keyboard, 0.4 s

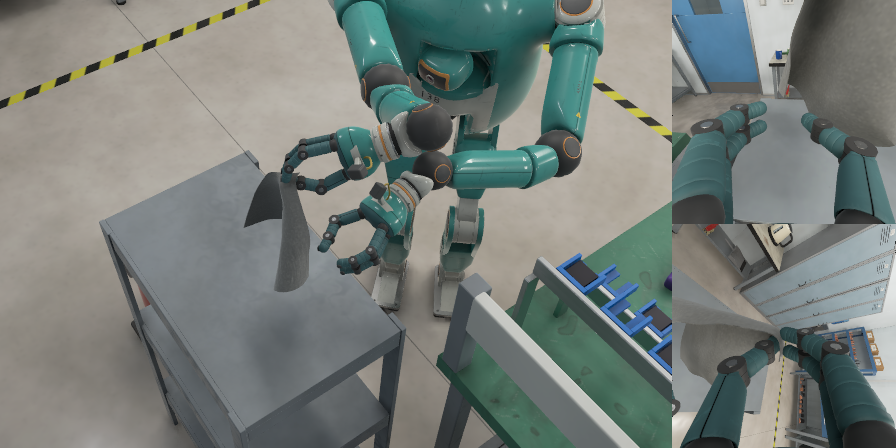R -66 934 858, -93 36 -10, -38 -88 29, 0, tips 0 -9 148, 12 3 146, -12 5 146. L 8 1096 820, -74 25 -62, -63 8 77, 38, tips 0 28 145, 12 -27 147, -12 -27 147. Camera 2152, 1 78 63, 100 -1 0

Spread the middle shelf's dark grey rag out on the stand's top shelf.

R> d1 s1 L> a13 r3 s11 i1 q4
